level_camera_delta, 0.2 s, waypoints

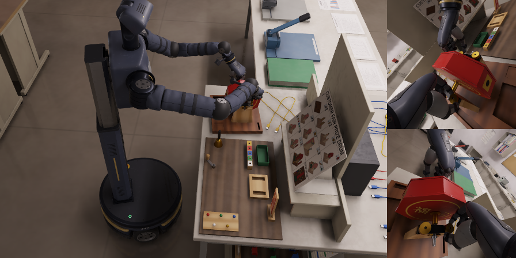R 333 1358 1497, 0 100 -1, 46 1 89, 11, tips 15 28 125, 15 64 125, 6 44 74, -10 40 66, -21 39 59. L 267 1359 1644, 0 100 0, -86 0 52, 8, tips 15 -30 124, 15 -63 125, 7 -44 72, -10 -40 64, -21 -39 58. Base. Camera 1535, 1 73 69, 100 -2 0

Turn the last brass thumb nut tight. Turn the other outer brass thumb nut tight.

R500500500500530500489t501509498i501494498m500500498r500500497l501500497 L501499501500530500492t502483494i503515495m500500497r500500497l501500497 B500500500
